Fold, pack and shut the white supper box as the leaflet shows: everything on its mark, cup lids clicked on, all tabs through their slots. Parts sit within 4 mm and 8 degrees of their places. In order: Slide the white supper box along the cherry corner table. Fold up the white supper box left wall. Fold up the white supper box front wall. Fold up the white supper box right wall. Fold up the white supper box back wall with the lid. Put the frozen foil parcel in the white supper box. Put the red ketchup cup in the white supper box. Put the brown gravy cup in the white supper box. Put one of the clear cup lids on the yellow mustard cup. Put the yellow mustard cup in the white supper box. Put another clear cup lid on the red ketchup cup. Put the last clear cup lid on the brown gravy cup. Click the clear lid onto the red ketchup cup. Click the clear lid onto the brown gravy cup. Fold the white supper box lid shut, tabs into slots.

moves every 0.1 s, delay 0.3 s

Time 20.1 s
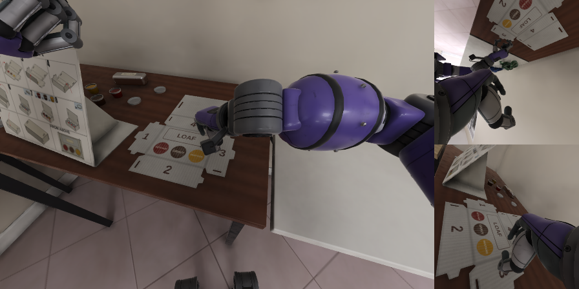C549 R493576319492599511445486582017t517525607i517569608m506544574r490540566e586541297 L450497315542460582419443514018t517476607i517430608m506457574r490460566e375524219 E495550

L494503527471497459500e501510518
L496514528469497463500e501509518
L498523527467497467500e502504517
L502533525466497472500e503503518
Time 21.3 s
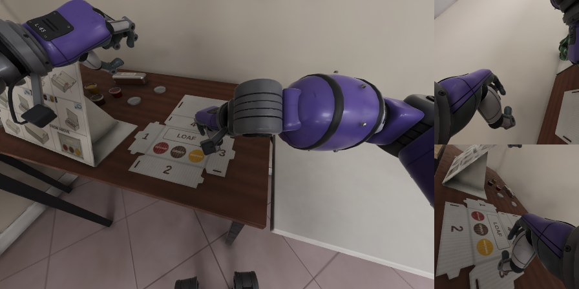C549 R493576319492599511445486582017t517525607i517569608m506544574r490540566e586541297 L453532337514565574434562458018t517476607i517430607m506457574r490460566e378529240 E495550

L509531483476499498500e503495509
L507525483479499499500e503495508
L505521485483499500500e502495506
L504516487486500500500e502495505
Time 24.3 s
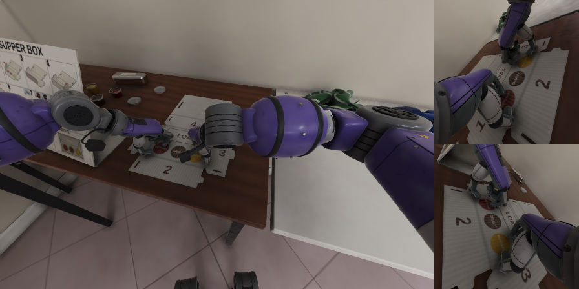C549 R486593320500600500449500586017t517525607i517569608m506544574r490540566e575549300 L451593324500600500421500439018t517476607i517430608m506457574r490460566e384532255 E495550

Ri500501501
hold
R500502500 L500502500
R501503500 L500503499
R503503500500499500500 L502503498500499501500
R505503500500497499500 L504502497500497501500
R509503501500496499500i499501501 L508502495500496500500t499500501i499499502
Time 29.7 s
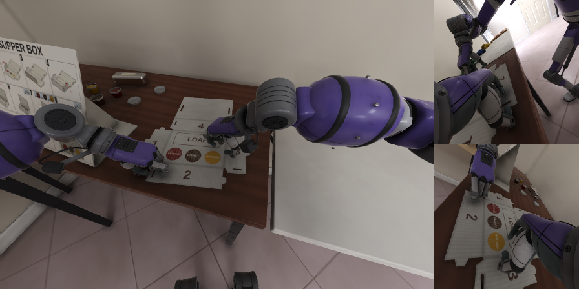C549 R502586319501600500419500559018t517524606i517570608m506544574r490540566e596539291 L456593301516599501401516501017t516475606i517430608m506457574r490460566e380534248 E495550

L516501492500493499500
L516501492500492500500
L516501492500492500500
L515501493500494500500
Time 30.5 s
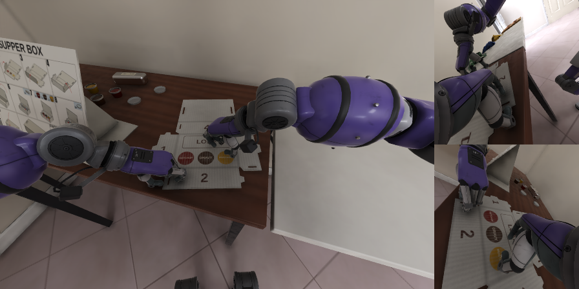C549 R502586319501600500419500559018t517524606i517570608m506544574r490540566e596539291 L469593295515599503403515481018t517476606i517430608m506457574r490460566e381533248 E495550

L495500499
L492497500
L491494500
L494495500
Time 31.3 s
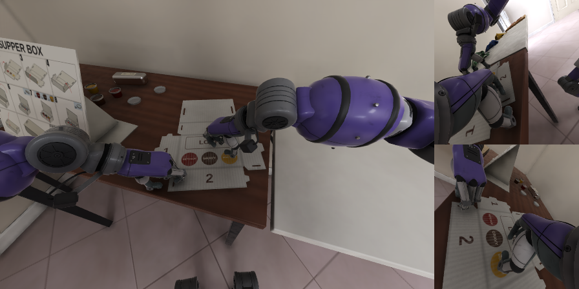C549 R502586319501600500419500559018t517524606i517570608m506544574r490540566e596539291 L468591294515599504404516478018t517476607i517430608m506457574r490460566e379533245 E495550

R503509494500504500500e504501497 L494495509
R505516488500508500500 L487491519500501501500
R504516490500507500500 L481490528500502501500
R502513495 L478491534500503501500e504495512
R501512499 L479494531
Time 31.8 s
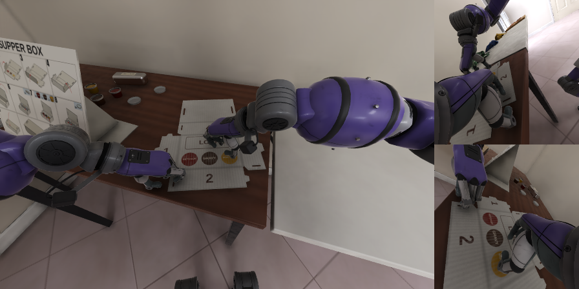C549 R503588317501600500422500562018t517524606i517570608m506544574r490540566e597540290 L466590297515599504404516478018t517476607i517430608m506457574r490460566e379532245 E495550

R500511500 L485497522500501501500
R500507499500500500500 L492499511
Rt500501501
Rt500501501i500499501 L500500501500500500500
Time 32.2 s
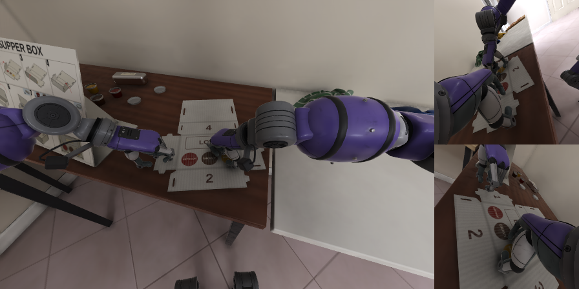C549 R504593315500600500425500566018t517524606i517569607m506544574r490540566e597543289 L457586309514599503403515481018t517476607i517430608m506457574r490460566e381531249 E495550

Rt500504500i500497500m500500497r500500498
Rt500505500i500496500r500500497
Rm500500497r500500497
Rm500500497r500500497
Rt501501501i500500501m500500497r500500497
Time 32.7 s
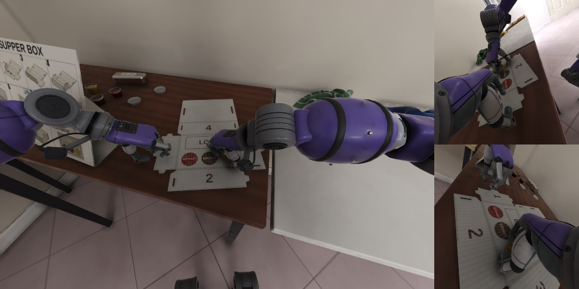C549 R504593315500600501425500566016t517525605i517568606m506544573r490540565e597543289 L455586311514599503403514481018t517476607i517430608m506457574r490460566e381531250 E495550

Ri500501501m500500497r500500497
Rt501499501r500501498
Ri500502501m500501500r500501500 L499501501
Rt500498501m500500502r500500502
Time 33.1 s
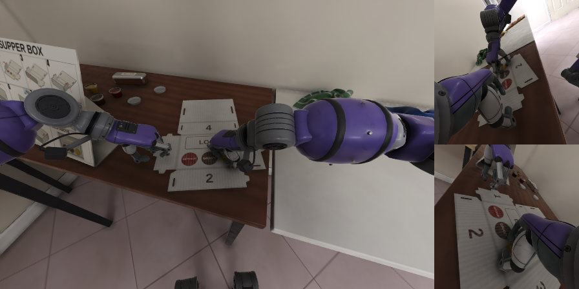C549 R504594315500600501425500566013t516527605i518566606m506544569r490540561e597543289 L456586311514599503403514481018t517476607i517430608m506457574r490460566e381531250 E495550

Ri499502502r500500503
Rm500499502
Rm500500502r500500502
Rm500500502
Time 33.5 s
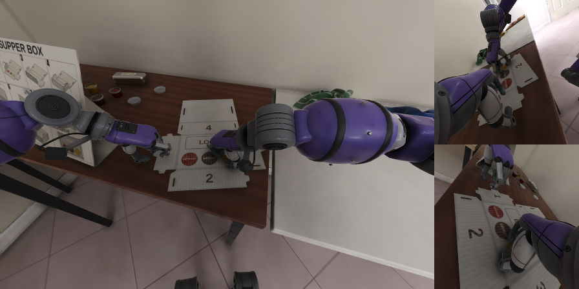C549 R504594315500600501425500566013t517527604i518566605m506544569r490541562e597543289 L455586311514599503403514481018t517476607i517430608m506457574r490460566e381531250 E495550

Ri499503502 L500506501
Rm500500501r500500501 L500516501
Rm500500501 L500520500499500500500
L500515500
L502507501
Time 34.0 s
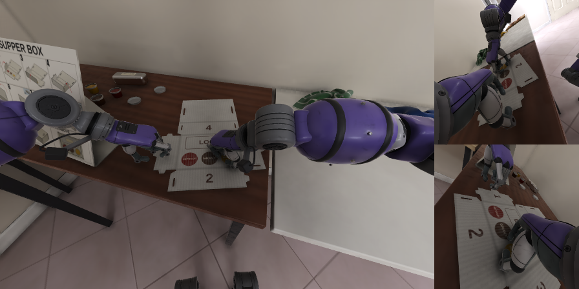C549 R504594315500600501425500566013t516527604i518566606m506543572r490541563e597543289 L455588311514599503403514481018t517476607i517430608m506457574r490460566e381532250 E495550

L504502501
L506502500t499500500
L507502500
Rr500500501 L506502501
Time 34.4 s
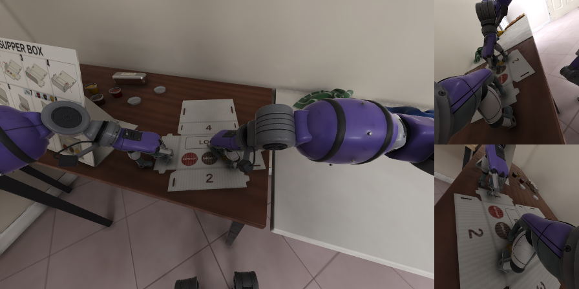C549 R504594315500600501425499566013t516527604i518566606m506543572r490541564e597543289 L456593311514599503403514481018t517476606i517430608m506457574r490460566e382534251 E495550

Lt500499500
L503501500
L503500500
L503498500t500497499
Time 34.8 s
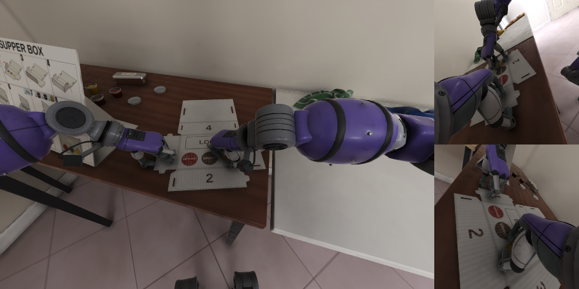C549 R504594315500600501425500566013t516527605i518566606m506543572r490541565e597543289 L458593312513599503403514481019t517477607i517430608m506457574r490460566e382534253 E495550

L503496501
L503495501
L504494501t500496498
L504494500t500495498
L504494500
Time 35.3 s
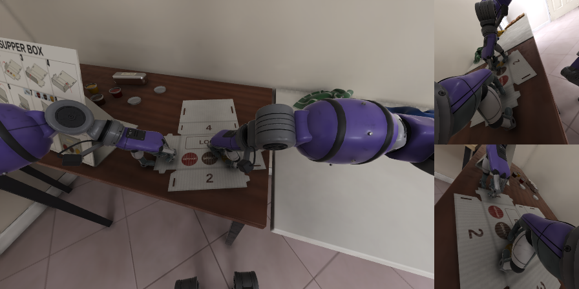C549 R504594315500600501425500566013t516527605i518566606m506543572r490541565e597543289 L458592311513599502403514481020t517478607i517430608m506457574r490460566e382533252 E495550

L504495501t500494498
L504495501t501494498
L505494501
L505494500t501493497
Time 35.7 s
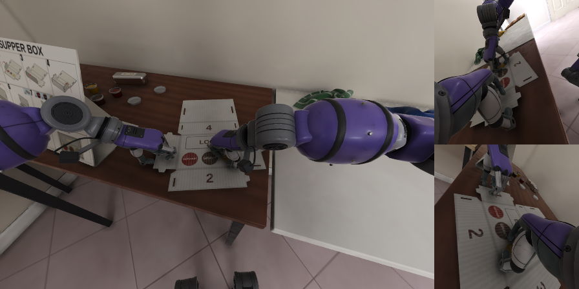C549 R504594315500600501425500566013t516527605i518566606m506543572r490541565e597543289 L458589311514599503403514481020t516478607i517430608m506457574r490460566e382533252 E495550

L506495500
L506495501t501492497e501495503
L507494501
L507495500t501493499
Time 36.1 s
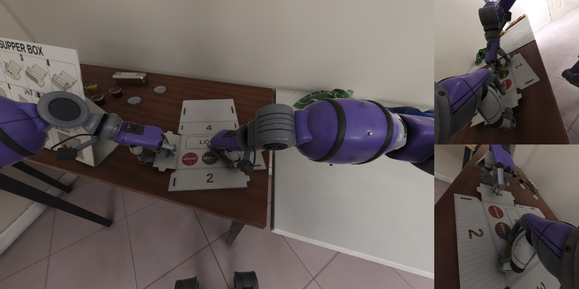C549 R504594315500600501425500566013t516526605i518566606m506543572r490541565e597543289 L459587311514599503403514481019t517477606i517430608m506457574r490460566e382532253 E495550

L508495500
L508496500t501493499
L508497500500501500500t501493500
L508497501
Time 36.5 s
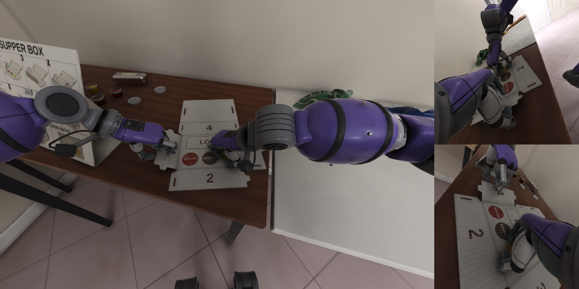C549 R504594315500600501425500566014t516526605i518566606m506543572r490541565e597543289 L460584312514599503403514481018t517476605i517430608m506457574r490460566e383530254 E495550

L509498501
L509499501t501495501
L505495500500500499500
L499489500500500498500t500496502
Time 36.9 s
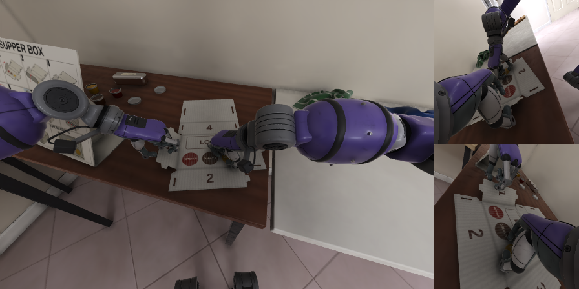C549 R504594315500600501425500566014t516526605i518566606m506543572r490541565e597543289 L463582312513599503403514481016t517474605i517430608m506457574r490460566e383530255 E495550

L489493500500500497500t500499502
L477508499500500496500t500504501
L476523499500500496500t500505500
L485529500501500497500e496508490
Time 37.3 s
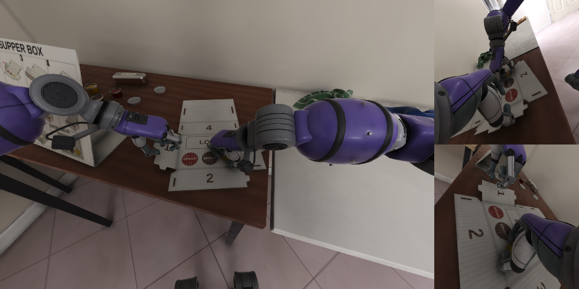C549 R504594315500600501425500566014t516526605i518566606m506543572r490541565e597543289 L463578312515599503403516482012t517470606i517430608m506457574r490460566e382529253 E495550

L497526500
L507517501
L511509501
L511504501
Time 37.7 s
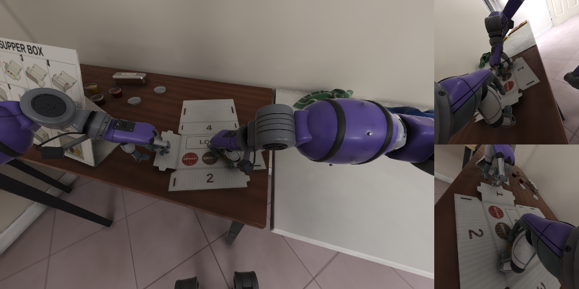C549 R504594315500600501425500566014t516526605i518566606m506543572r490541565e597543289 L455587311520598504404521482017t517475606i517430608m506457574r490460566e381533249 E495550

L507501501
hold
L501500500500500499500
hold
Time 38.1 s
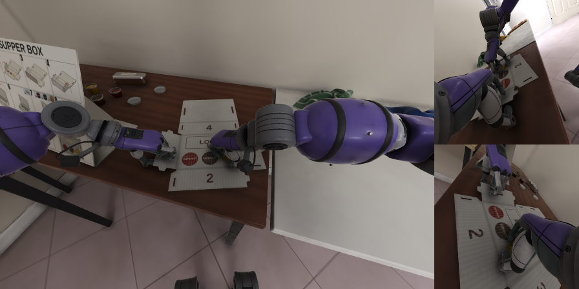C549 R504594315500600501425500566014t516526605i518566606m506543572r490541565e597543289 L460591311520598504404520482017t517475606i517430608m506457574r490460566e382534252 E495550

hold
hold
L503497501
L507494501501500501500
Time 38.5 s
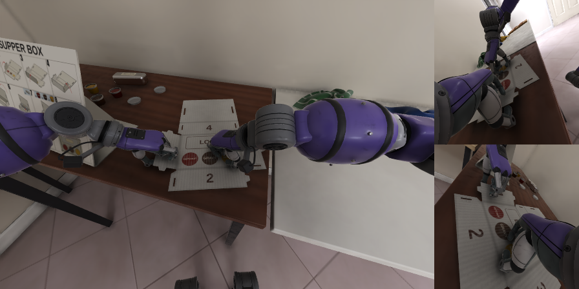C549 R504594315500600501425500566014t516526605i518566606m506543572r490541565e597543289 L460591311521598504404521482017t517475606i517430608m506457574r490460566e382534252 E495550

L509487503506499501500
L507483506510499502500
L503487516512500502500
L501494527512502501500
L500498531510503501500t499500500e507500514
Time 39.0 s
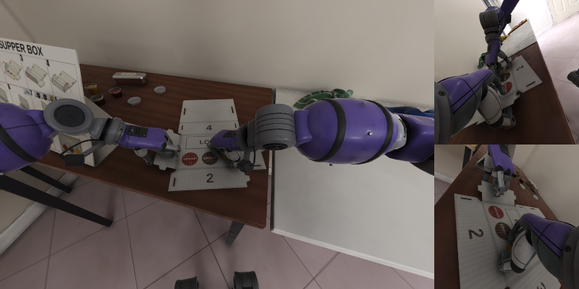C549 R504594315500600501425500566014t516526605i518566606m506543572r490541565e597543289 L463587313519598510404521482017t517475606i517430608m506457574r490460566e382532252 E495550

L500498532510503501500e508500515
L500498528509503501500
L500499522507503501500t499500500
L500500513505502501500
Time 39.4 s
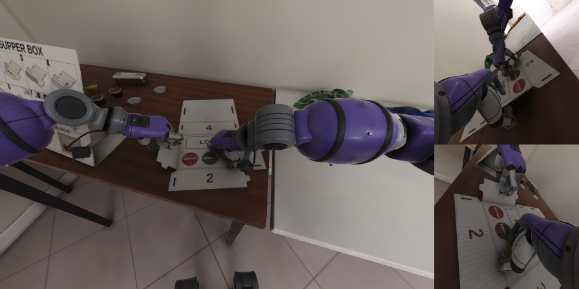C549 R504594315500600501425500566014t516526605i518566606m506543572r490541565e597543288 L463584324518595526403521489017t517476606i517430608m506457574r490460566e385533257 E495550

L500500505
hold
hold
L501502501500496500500i500503500
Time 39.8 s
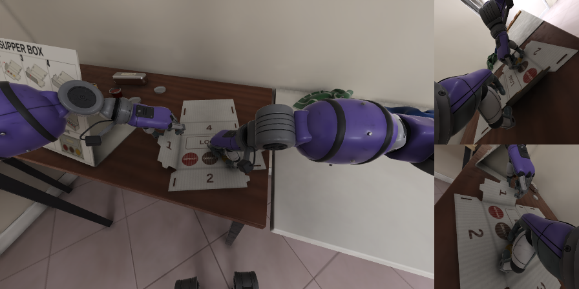C549 R504594315500600501425500566014t516526605i518566606m506543572r490541565e597543288 L463583332517593534402521494018t517476607i517430608m506457574r490460566e386534260 E495550

L501502501500494500500t501500500i500505500
L502500501500494500500i501505500
L502498501500495500500i501505500
L502498501t500499500i501505500
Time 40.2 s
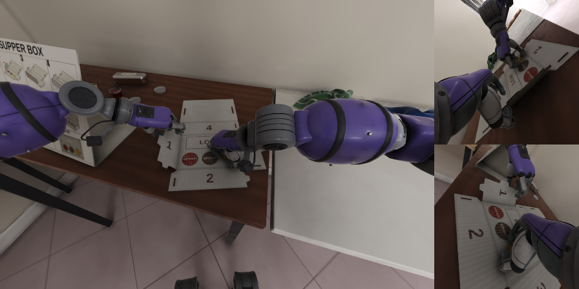C549 R504594315500600501425500566014t516526605i518566606m506543572r490541565e597543289 L463584333516592534403520491017t516476607i517432608m506457574r490460566e386533260 E495550

L502498501500499500500i500505500
L508494501499499502500i500505500
L514491501499498503500i501505500
L513493501t500500499i501505500
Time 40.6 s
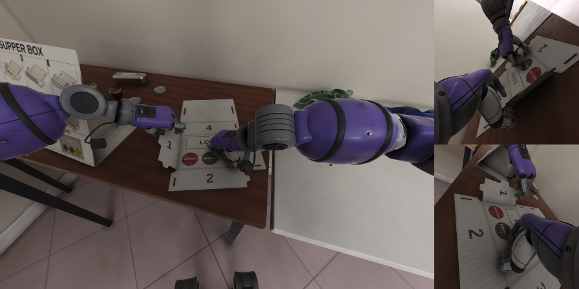C549 R504594315500600501425500566014t516526605i518566606m506543572r490541565e597543289 L464583333514592535403521485014t517476607i518438608m506457574r490460566e386532260 E495550

L508497501i501505500e504494506
L504500501i500505500
L502500501t500499500i500500499
Lt500496499i500502498m500500499r500500499
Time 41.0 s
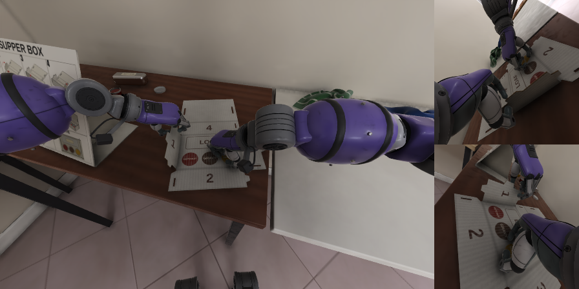C549 R504594315500600501425500566014t516526605i518566606m506543572r490541565e597543289 L469580333511593535403518483011t517476607i519444608m506457574r490460566e388529263 E495550

L500500500500500501500t500491497i501505496m500500497r500500497
Lt501488496i502509495
Lm500500497r500500497
Lt501491497i501507497m500500497r500500497
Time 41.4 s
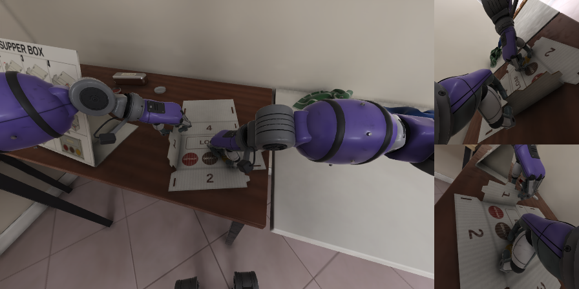C549 R504594315500600501425500566014t516526605i518566606m506543572r490541565e597544289 L469580334511593535403518483007t517474606i519447607m506457574r490460566e388529264 E495550

Lt501491497i501508497m500500497r500500497
Li501510495m500500497r500500497
Lm500500497r500500497
L500504502t501492495m500500497
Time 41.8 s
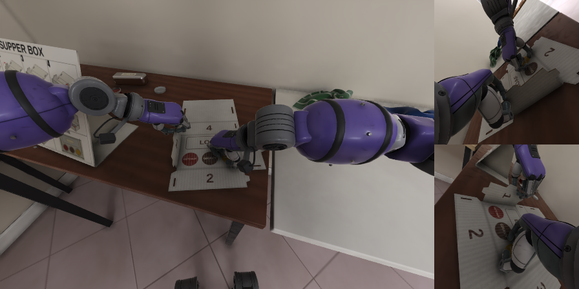C549 R504594315500600501425500566014t516526605i518566606m506543572r490541565e597544289 L469580333510593535403517483000t518465605i520451605m506457570r490460562e388529264 E495550

L500506502m500500497r500499498
R500499500 L500507502
R500487500 Lm500499498r500499498
R496471498500503500500t501499501
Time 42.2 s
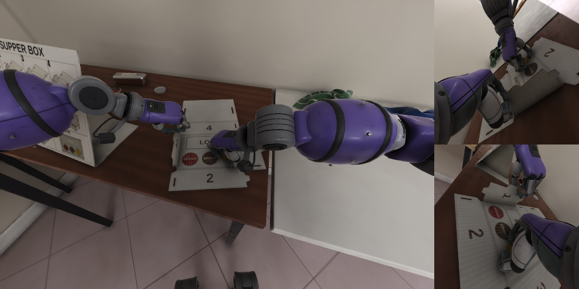C549 R504594315500600501425499566014t516526605i518566606m506543572r490541565e597544289 L470580333510593535403517483000t517465606i520452606m506456566r490460558e388529264 E495550

R491457494501507501500t501498501i500501500m500500502r500499501
R486452490502510501500e483477517 Lm500499499r500498499
R484452488502512500500t500499500r500500501e476473521
R482452487502514500500e469471522
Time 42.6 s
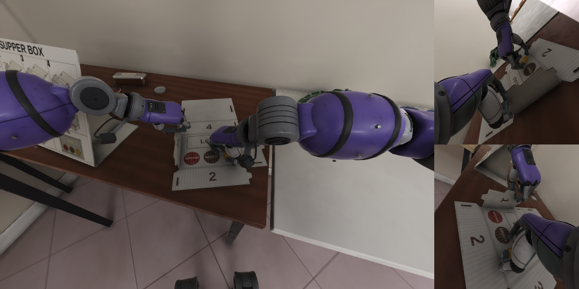C549 R503585314500600501427499568016t517525606i517569607m506543573r490541565e595539291 L470580334510593535403517483000t517465605i520452606m506456563r490458556e389529264 E495550

R482453487502514501500e465470520
R481459486502514501500e461469518
R480469485502515501500
R478489484502516501500e455474513
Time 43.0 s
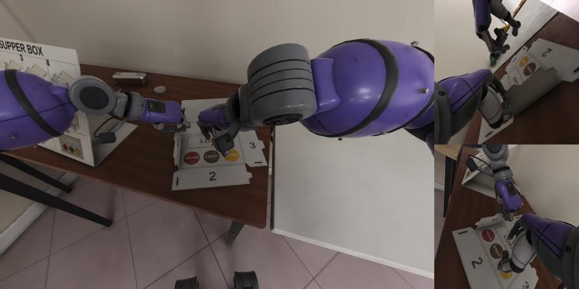C549 R496564308499600504442496581017t517524606i517570607m506543574r490540566e583527300 L470580334510593535403517483000t517465605i520452606m506455563r490456555e389529264 E495550

R477516483503517501500e453475510
R478536484503517501500e449478506
R479544484502516501500e446481503
R480547485502516501500e441495501
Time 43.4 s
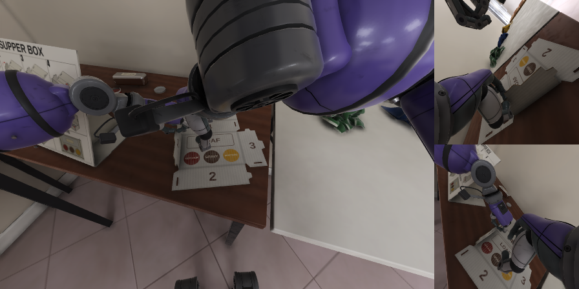C549 R487554301498600508462492592017t517524606i517570607m506543574r490540566e564515305 L470580334510593535403517483000t517465605i520452606m506455563r490456555e389529264 E495550

R481546486503515502500e442510499 Le500500500
R485542489502511502500e454518497
R492534494501506501500e476519500
R499522499e491514500
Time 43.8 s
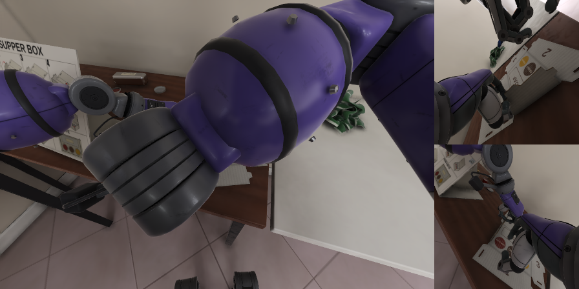C549 R478573295500599513485488598017t517524606i517570607m506543574r490540566e539513306 L470580334510593535403517483000t517465605i520452606m506455563r490456555e389529264 E495550

R500510500 Lt502493496i502510492
hold
hold
hold
